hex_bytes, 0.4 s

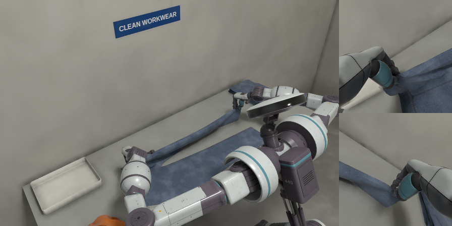R 450 1241 1770, -13 97 18, -58 -23 78, 0, tips 22 44 153, 30 62 155, 4 58 153. L -294 1226 1213, -14 97 18, 58 23 -78, 0, tips 22 -41 153, 31 -60 154, 10 -58 153. Base. Camera 2176, -3 58 81, 100 4 0

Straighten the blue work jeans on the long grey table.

7FE5557E96C180980FFFF8008008008008008008008008007FA9F27AB95E7FF7FFFFF800800800800800800800800800800800800
